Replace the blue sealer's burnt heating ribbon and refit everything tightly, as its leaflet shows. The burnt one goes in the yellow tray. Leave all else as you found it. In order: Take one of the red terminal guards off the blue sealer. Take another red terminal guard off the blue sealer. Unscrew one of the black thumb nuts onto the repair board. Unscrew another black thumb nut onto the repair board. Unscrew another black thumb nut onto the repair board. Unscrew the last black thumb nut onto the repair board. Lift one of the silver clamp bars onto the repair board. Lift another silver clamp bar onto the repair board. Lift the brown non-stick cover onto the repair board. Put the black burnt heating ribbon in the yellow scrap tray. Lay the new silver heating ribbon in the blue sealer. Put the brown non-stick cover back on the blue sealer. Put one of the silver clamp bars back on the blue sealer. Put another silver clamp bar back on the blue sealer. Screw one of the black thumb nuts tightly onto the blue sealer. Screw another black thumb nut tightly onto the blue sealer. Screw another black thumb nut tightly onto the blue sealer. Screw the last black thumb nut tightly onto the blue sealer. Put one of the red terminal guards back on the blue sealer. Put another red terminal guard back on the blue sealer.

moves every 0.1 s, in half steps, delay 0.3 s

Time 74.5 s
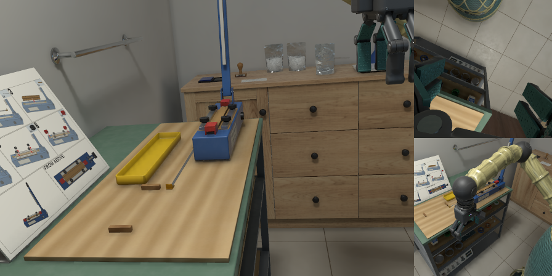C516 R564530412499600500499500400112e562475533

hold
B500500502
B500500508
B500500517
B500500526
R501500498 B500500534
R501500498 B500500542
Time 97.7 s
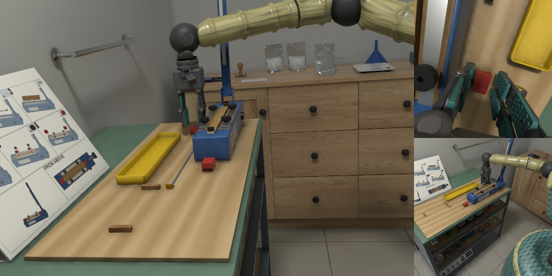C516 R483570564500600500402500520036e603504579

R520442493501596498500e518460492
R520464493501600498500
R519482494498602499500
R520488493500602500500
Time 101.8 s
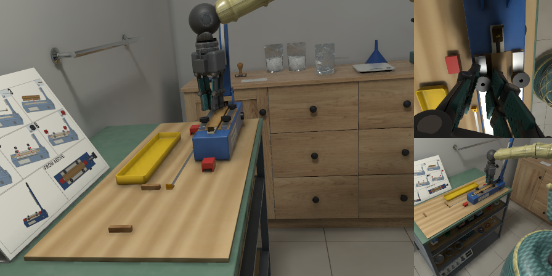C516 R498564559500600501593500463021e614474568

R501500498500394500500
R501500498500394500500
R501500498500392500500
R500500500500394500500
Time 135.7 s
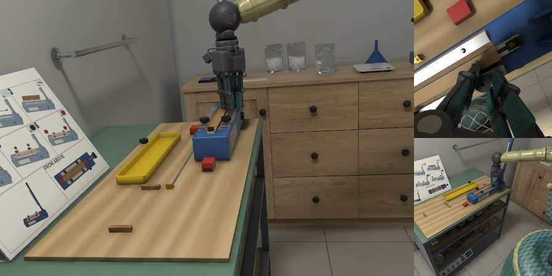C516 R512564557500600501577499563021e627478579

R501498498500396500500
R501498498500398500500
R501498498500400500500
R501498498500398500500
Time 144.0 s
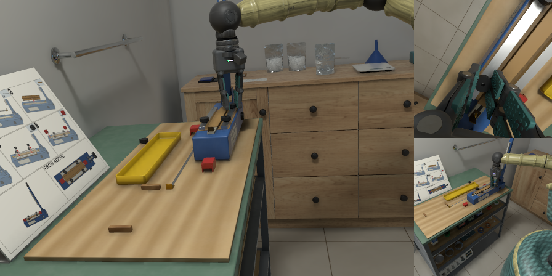C516 R512564557500600500403500478021e627499591

R500498500500398500500
R500498500500412500510
R500498500500448500500
R500498500500494500500
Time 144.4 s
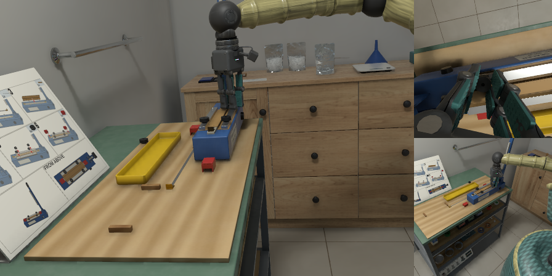C516 R512564557500600500455500411021e627504593

R501500498500548500500
R501500498500586500500e502490496
R501500498500598500500
R499500497500600500500
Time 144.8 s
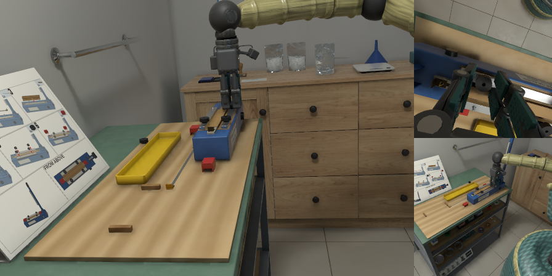C516 R512563557500600500478500402031e627504593

R499498497500602500500
R501498498500602500500
R500498500500602500500
R500500500500600500500
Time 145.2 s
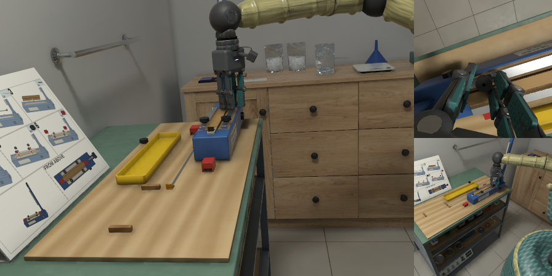C516 R512564557500600500417500444031e627501591

R499498497500600500500
R499498497500602500500e500482491
R500498500500602500500
R502500501500602500500
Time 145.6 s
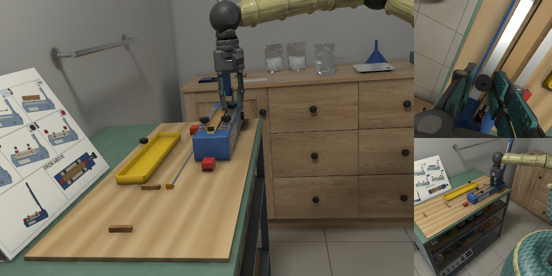C516 R512564557500600500400500508031e628497590

R501500498500602500500
R499498497500600500500
R500498500500602500500
R500498500500602500500
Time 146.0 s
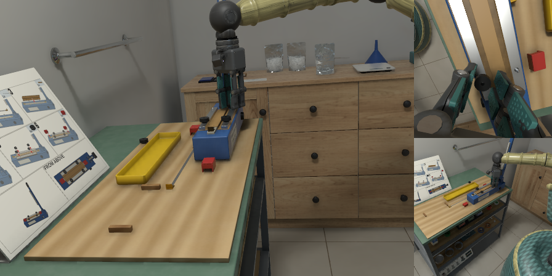C516 R512564557500600501436499576031e628492587

R500498500500604500500
R499498497500606500500
R501500498500606500500
R500498500500606500500
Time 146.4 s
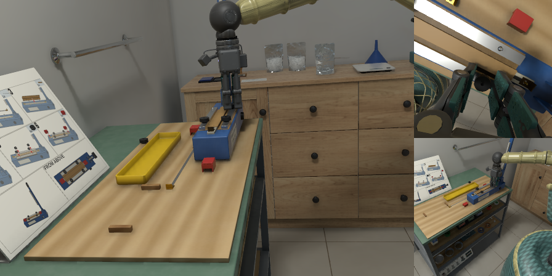C516 R512564557500600501518499598031e628484583

R500498500500606500500
R500498500500606500500e495466475
R501500498500606500500
R501500498500606500500
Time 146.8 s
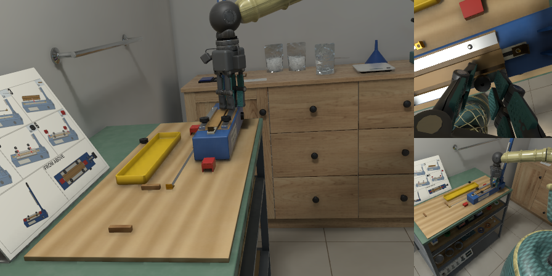C516 R512564557500600501577500563031e627478579

R501498498501606498500
R500496500501602498481
R498498499500576500500
R500500500500536500500
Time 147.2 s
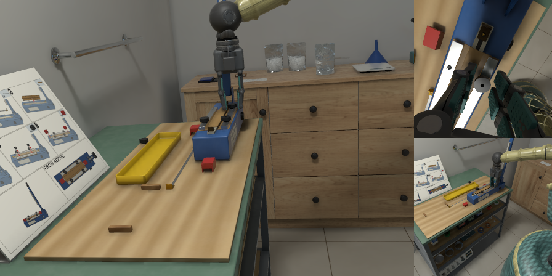C516 R512564557500600501597500477031e625468570

R502500501500510500500
hold
hold
R500500500500454500500
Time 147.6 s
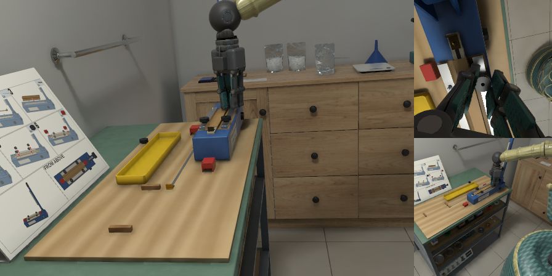C516 R512563557500600500577500436021e624464566

R500500500500408500500
R502500501500390500500
R502498501500388500500
R500498500500388500500
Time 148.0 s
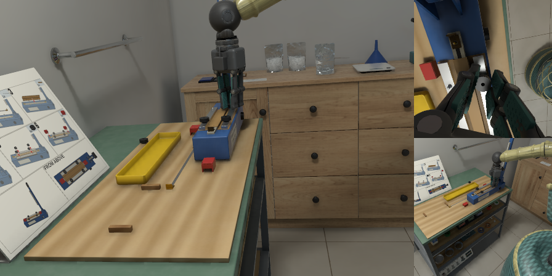C516 R512563557500600501585500447021e625465567

R500498500500390500500
R500498500500392500500
R500498500500394500500
R500498500500394500500
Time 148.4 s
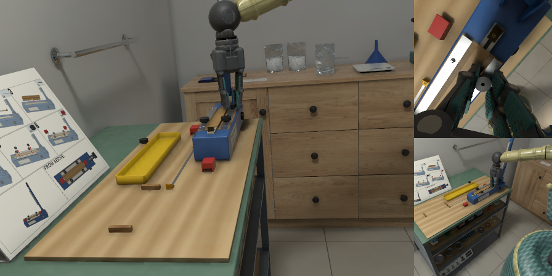C516 R512563557500600501593499537021e627476578

R500498500500394500500
R502498501500394500500
R502498501500396500500
R500496500500398500500
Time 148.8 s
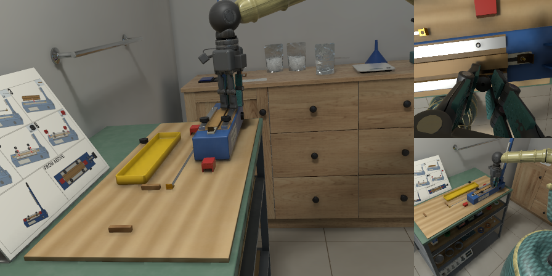C516 R512563557500600501546499589021e627482582

R500496500500398500500
R500496500500398500500
R500496500500400500500
R500496500500400500500
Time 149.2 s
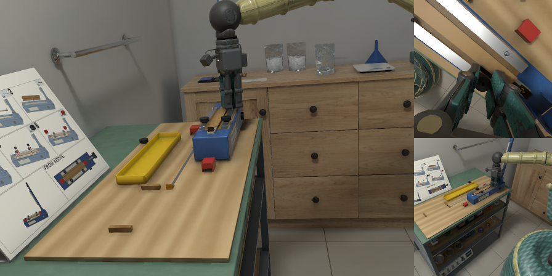C516 R512563557500600501459499591021e628491587

R500496500500398500500
R500496500500398500500
R500494500500400500500
R500494500500398500500
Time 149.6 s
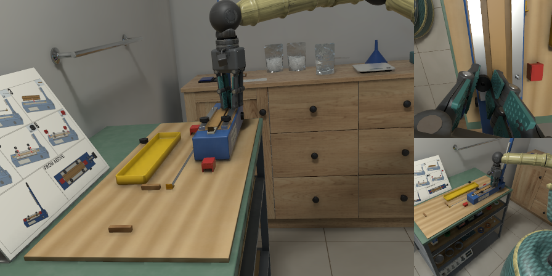C516 R512563557499600501411499545021e628495589

R501498498501398498500
R501502498501398498500
R500500500500400500500
R500500500500430500500
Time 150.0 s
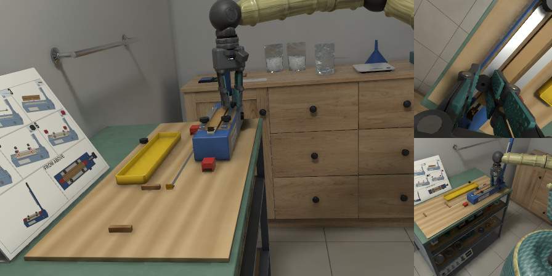C516 R512562557499600500405499470021e628499591

R501500498500472500500
R501500498500494500500
hold
hold
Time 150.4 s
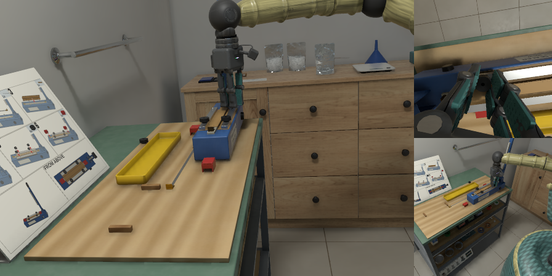C516 R512563557500600500447500415021e627503592

R498488499500502500500
R496472498500508500500
R469470490502520501500
R427480479502532501500
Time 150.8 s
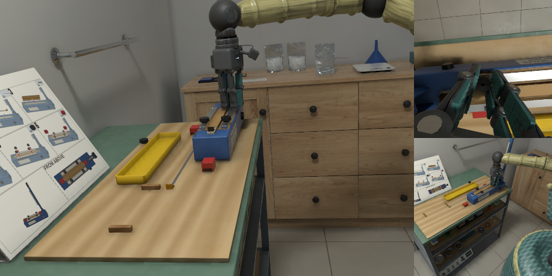C516 R512562557500600500447500415021e627503592

R395492471501540498500
R382496470500544500500
R378498468501546503500
R377500467501546503500
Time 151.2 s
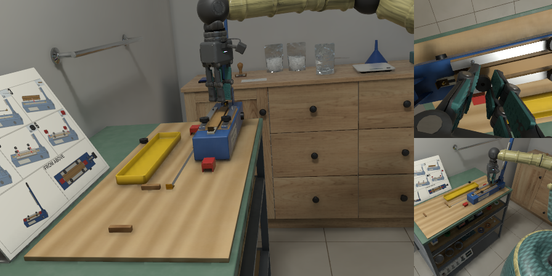C516 R498557553501600500430501429021e614499584

R375504466504546502500
R377506467503548504500
R385514469503548504500
R394524472501548503500
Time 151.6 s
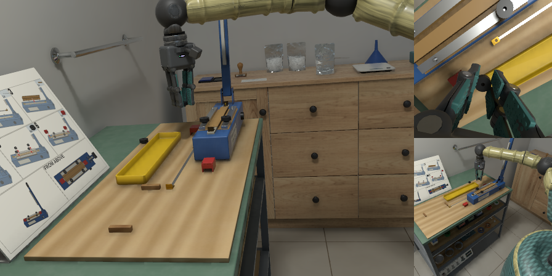C516 R474557547501600500412501453021e596499572

R417544478501546503500
R442564485504544502500
R469576495504540502500
R489580499501534503500
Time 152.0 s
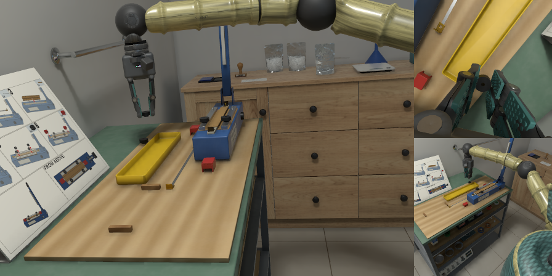C516 R450561541501600499401501488021e572506550

R500566500499522502500
R502546501499512502500
R500524500
R500508500500502500500
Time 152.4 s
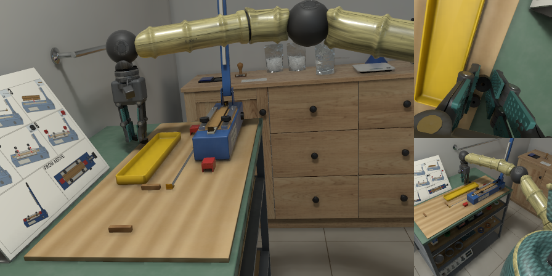C516 R445578539500600501401500515021e565515543

hold
R501500498
R501500498500500500511
hold
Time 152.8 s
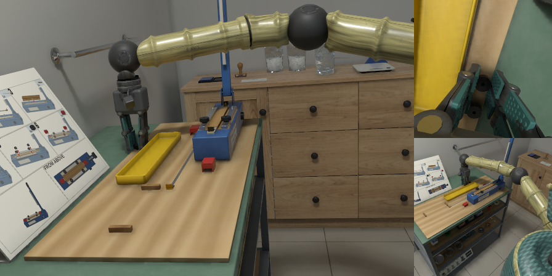C516 R444582539500600500402500519021e565518544

hold
R500498500
hold
hold
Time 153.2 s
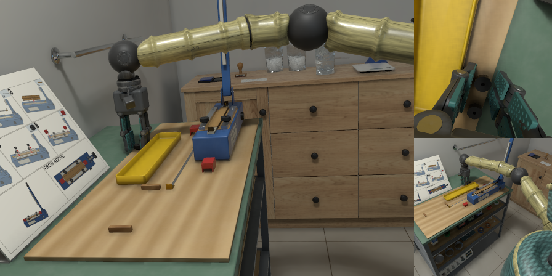C516 R445582539500600500402500519032e565518544

hold
hold
hold
R499500497
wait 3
R500480500
R503456499
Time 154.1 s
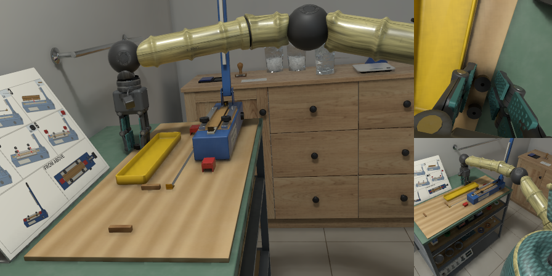C516 R444582539500600500402500519032e565518544

R506428497500510500500
R515412494500524500500
R533416490500550500500e531430510
R550428488500574500500
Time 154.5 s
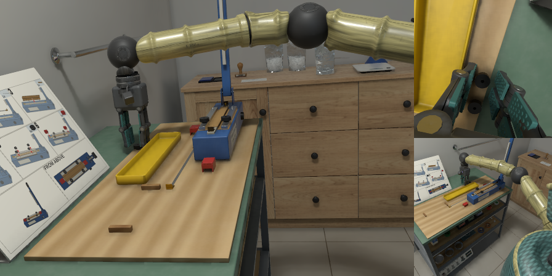C516 R445576539500600500402500520032e566513544

R558446486500584500500
R556464485498588499500
R556478485499588497500
R557484483499590497500
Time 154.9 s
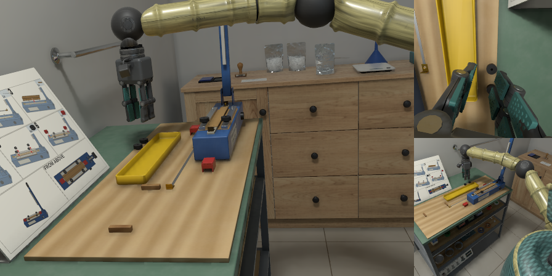C516 R453559537499600501420499560032e575498548

R560488482498592499500e549444515
R560492482500590500500
R559494484500590500500
R560496482498592499500
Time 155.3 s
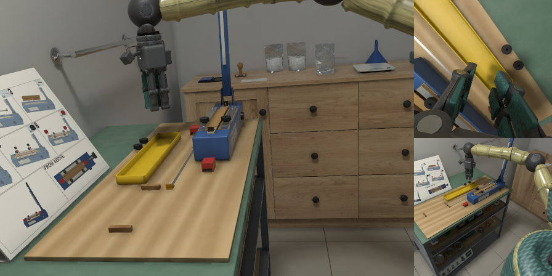C516 R465554533499600501476499597032e586486553

R561498483498594499500
R561500483498596499500
R562500481498598499500
R562500481498602499500e546434475
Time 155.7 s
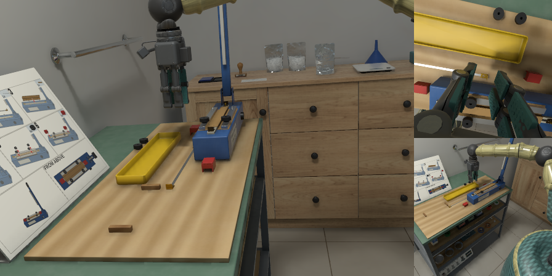C516 R478553530499600501544499590032e597474554

R562500481500604500500
R562502481501604498500
R559506484499604497500
R548512487498596499500e529460468
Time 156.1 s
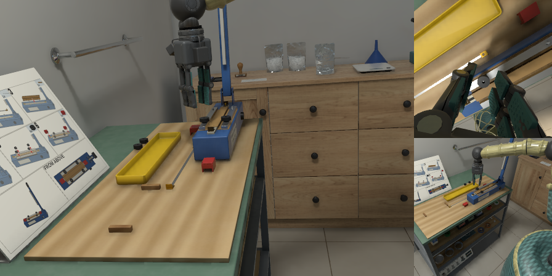C516 R492553526499600501594501534032e607460549

R536516488500586500500e521486495
R522514494500560500500e510498507
hold
R501500498499504497500
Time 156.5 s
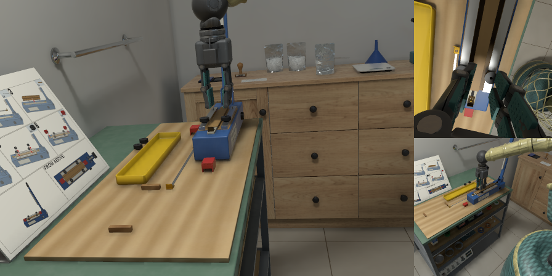C516 R504555523499600501592501461032e614451543

hold
R500500500500500500500
R500508500
R501522498
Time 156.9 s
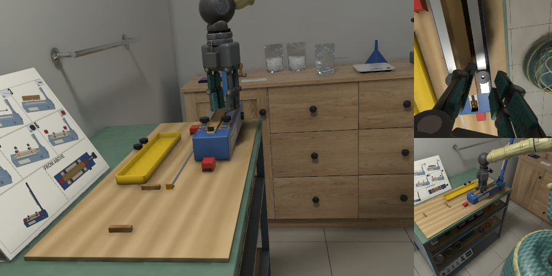C516 R506557522500600501583501444032e614451544

R499532497
R500532500
R500520500
R500508500
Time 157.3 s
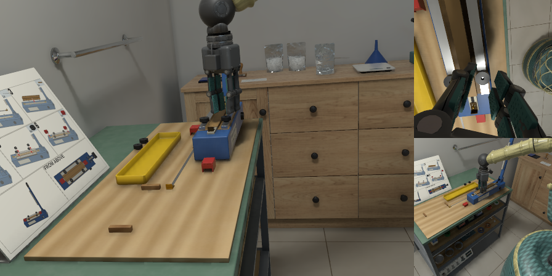C516 R506560522500600501583500444032e613452544

hold
R501500498500500500480
hold
hold
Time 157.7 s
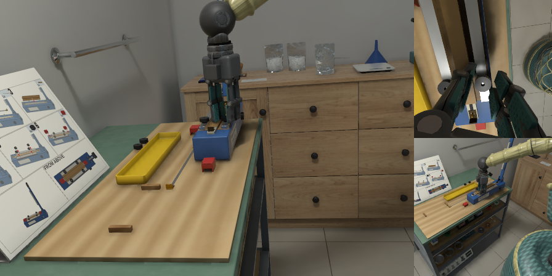C516 R506564522500600501583500444032e612453544

hold
R500498500
hold
hold
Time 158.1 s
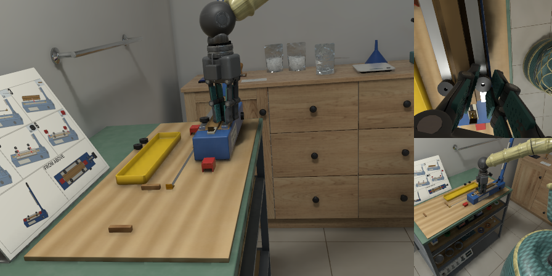C516 R506564522500600501583501444021e612453544

R501498498500458500500
R501498498500414500500
R501498498500392500500
R501498498500384500500
R501498498498384499500
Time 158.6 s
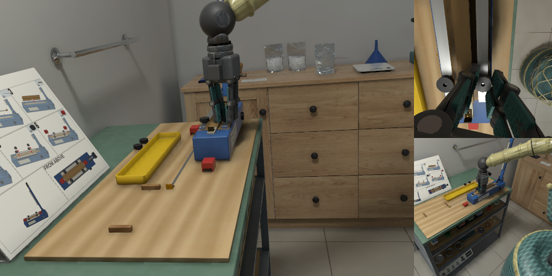C516 R506564522500600501596500472021e612457550

R501498498498388499500
R501498498498390499500
R501498498498388499500
R501498498498390499500
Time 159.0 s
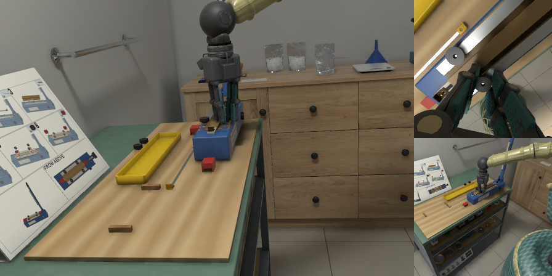C516 R506564522500600502583499555021e613467562

R501498498498392499500
R501498498498394499500
R501498498498394499500
R501498498500394500500
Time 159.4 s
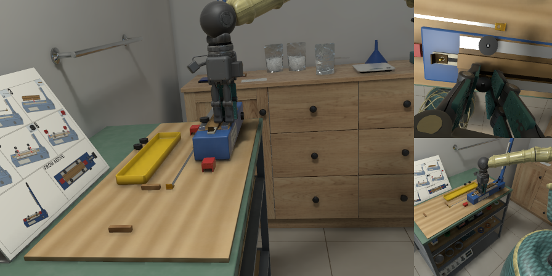C516 R506564522499600501524499597021e613475569

R501498498500394500500
R501498498500394500500
R501498498500394500500
R501498498500394500500
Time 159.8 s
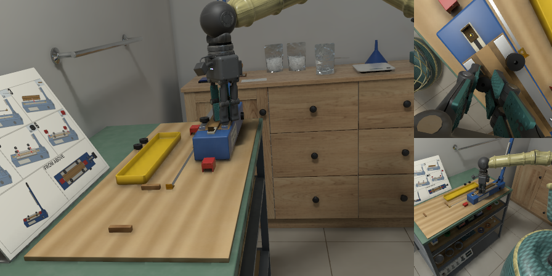C516 R506564522499600501437499578021e612486576

R501498498500396500500
R499498497500398500500
R499498497500398500500
R499498497500398500500
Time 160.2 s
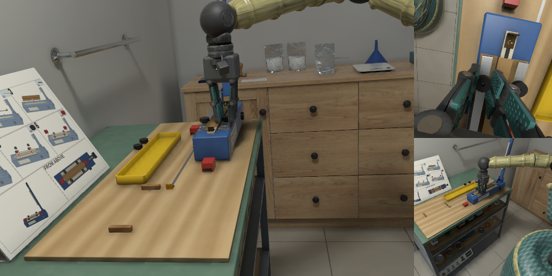C516 R506564522500600500400499509021e611493580

R501498498500398500500
R501498498500398500500
R501498498500398500500
R499498497500400500500
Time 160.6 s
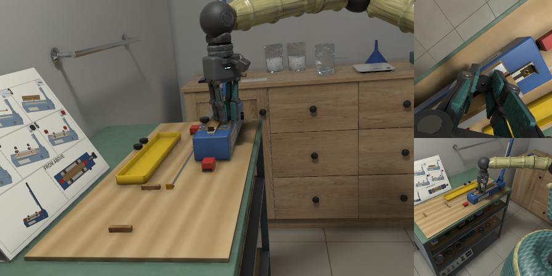C516 R506564522500600500417500444021e610498582

R499498497500408500510
R499498497500444500500
R501500498500488500500
R500502500500542500500
